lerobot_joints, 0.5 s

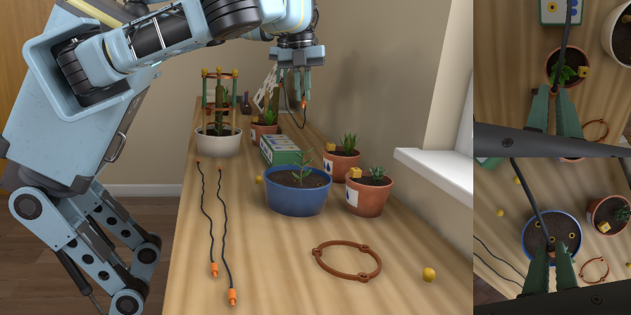R joints 142 24 -101 87 104 -90 -9, 559 -120 273, 13 -6 -99, 93 -35 14, 9. L joints 137 44 -100 75 104 -101 -67, 576 334 257, -7 1 -100, -99 14 7, 11. Torso joints 390. Base. Camera 336 -1062 418, 6 95 -32, 100 -5 3
{"right_j1.pos": 142.0, "right_j2.pos": 24.5, "right_j3.pos": -100.6, "right_j4.pos": 87.0, "right_j5.pos": 103.5, "right_j6.pos": -90.2, "right_j7.pos": -8.6, "right_grip.pos": 9, "left_j1.pos": 137.4, "left_j2.pos": 43.9, "left_j3.pos": -99.9, "left_j4.pos": 75.2, "left_j5.pos": 103.9, "left_j6.pos": -100.8, "left_j7.pos": -67.2, "left_grip.pos": 10, "t1.pos": 389.9, "forward.pos": 0.0, "left.pos": 0.0, "turn_left.pos": 0.0}

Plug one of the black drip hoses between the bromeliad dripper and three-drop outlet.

{"right_j1.pos": 142.0, "right_j2.pos": 24.7, "right_j3.pos": -100.6, "right_j4.pos": 87.3, "right_j5.pos": 103.5, "right_j6.pos": -90.2, "right_j7.pos": -8.5, "right_grip.pos": 0, "left_j1.pos": 137.5, "left_j2.pos": 43.9, "left_j3.pos": -99.9, "left_j4.pos": 75.4, "left_j5.pos": 103.9, "left_j6.pos": -100.8, "left_j7.pos": -66.9, "left_grip.pos": 0, "t1.pos": 389.9, "forward.pos": 11.9, "left.pos": 19.2, "turn_left.pos": 0.0}
